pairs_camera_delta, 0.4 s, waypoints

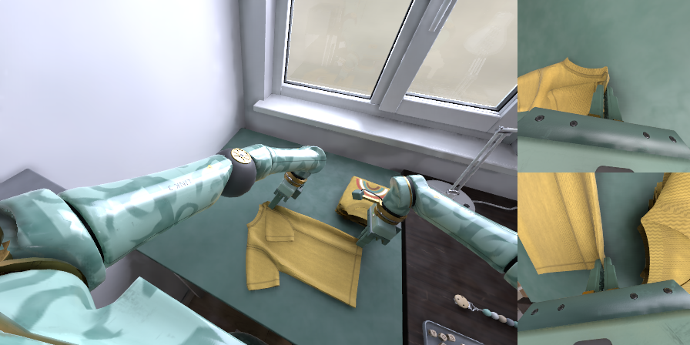R 308 207 596, -23 77 59, 42 -47 78, 4. L 49 110 689, -48 71 51, 39 -35 85, 4. Base. Camera 599, 0 -68 -73

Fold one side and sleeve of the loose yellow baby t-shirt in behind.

R: position x=+0 y=+0 z=+0 rotation rx=-0.3 ry=+0.0 rz=+0.0 grip=+10 | L: position x=+0 y=+0 z=+0 grip=+13
